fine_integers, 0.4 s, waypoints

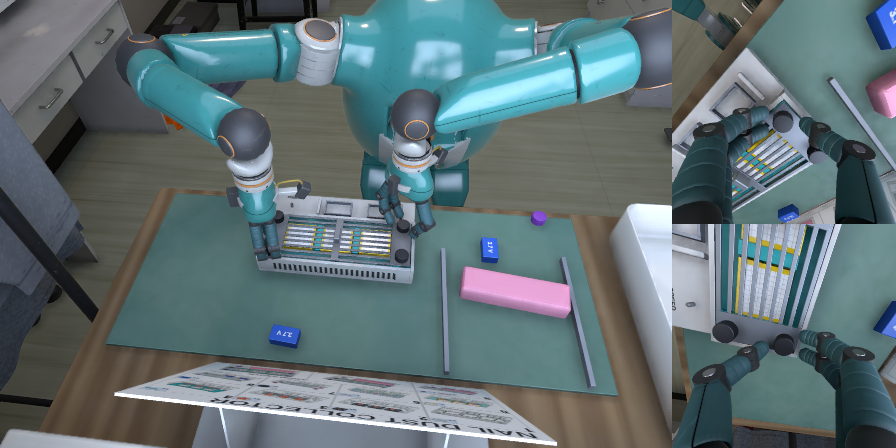R 466 -275 872, 0 0 -100, 96 27 0, 33, tips 0 -26 146, 12 24 147, -12 24 147. L 403 -39 871, -1 0 -100, 72 70 0, 33, tips 0 26 146, 12 -24 147, -12 -25 146. Base. Camera 966 -76 1519, -64 -10 -76, -11 99 -3
46578,-27486,87167,-19036,-24974,19,3278,0,-2560,14571,1152,2438,14673,-1152,2419,14675,40333,-3914,87089,-12196,-28878,-5,3305,0,2564,14570,1152,-2431,14665,-1151,-2471,14646,0,0,0

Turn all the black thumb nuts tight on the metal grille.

46567,-27515,87199,-12609,-28785,-9,3263,0,-2571,14568,1152,2433,14665,-1152,2381,14663,40343,-3967,87056,-5191,-30933,-80,3313,0,2574,14567,1152,-2442,14659,-1151,-2482,14640,35,-9,-8
